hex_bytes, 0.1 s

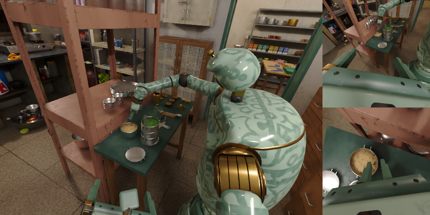R -170 587 875, -34 94 -2, -8 -1 100, 25. L -65 350 208, -19 39 90, 92 38 3, 110. Base. Camera 689, 3 50 87, 100 -6 0

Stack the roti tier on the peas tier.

7FE804812800800800C56800800800800800800000800800800
